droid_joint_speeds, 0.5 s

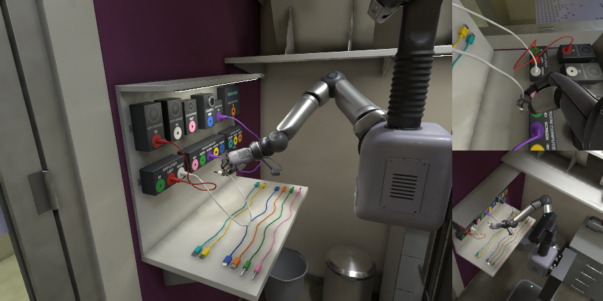R joints 138 46 29 130 4 34 -101, 522 -86 190, 66 -12 -74, 50 80 32, 0, tips 12 30 104, 14 45 105, 6 37 55, -9 36 49. Torso joints 803. Base. Camera 143 675 534, 42 -86 -30, -90 -43 -4

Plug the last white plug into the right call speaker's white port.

[-0.17, 0.34, 0.52, 0.01, -0.48, -0.37, 0.08, 1.00, 0.000, 0.000, 0.000, 0.000, -0.002, 0.000, 0.000, 0.000, 0.000, 0.000, 0.000, -0.002, 0.000, 0.000, 0.000, 0.000]
